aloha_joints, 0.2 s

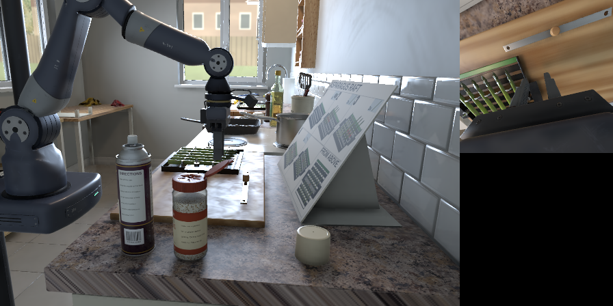R joints -4 35 77 0 68 4, 545 31 80, 0 0 -100, 0 -100 0, 34. Torso joints 496. Base. Camera 652 -812 285, -9 97 -23, 100 10 1
[-0.064, 0.609, 1.345, -0.002, 1.184, 0.065, 0.30, 0.496, 0.000, 0.000, 0.000]

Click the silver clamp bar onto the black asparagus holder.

[0.010, 0.721, 1.165, -0.003, 1.250, -0.016, 0.30, 0.496, 0.000, 0.000, 0.001]
